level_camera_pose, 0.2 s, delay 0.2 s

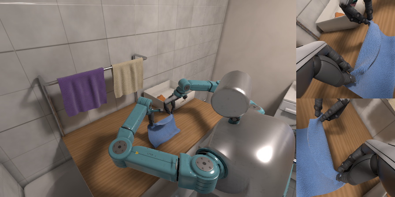R 147 625 849, 10 99 -14, -98 12 17, 1, tips 14 34 126, 21 50 126, 4 51 126. L 16 624 734, 13 99 -11, -2 -11 -99, 3, tips 15 -33 126, 21 -51 126, 4 -51 127. Base. Camera 762, -1 51 86, 100 1 0
R537656462510599486402512517001t500500500i500500500m500500500 L504656433513599489498489401003t500500500i500500500m500500500 B500500500

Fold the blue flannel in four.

R532663468510598486402513517000t502515496i499492497m500497498 L499663439513598488498488401000t501484496i499508497m500506497
